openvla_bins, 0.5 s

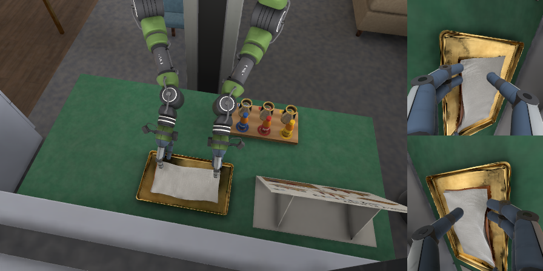R -149 90 1010, -12 82 56, 20 -54 82, 38, tips 0 -28 146, 12 27 147, -12 27 147. L 47 122 997, -7 82 56, -10 55 -83, 39, tips 0 28 145, 12 -27 146, -12 -28 146. Base. Camera 979, 2 -50 -86

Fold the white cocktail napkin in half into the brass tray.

139 49 101 156 133 125 80 128 128 128 128 128 128 128 128 128 140 49 102 157 131 126 81 128 128 128 128 128 128 128 128 128 128 128 128
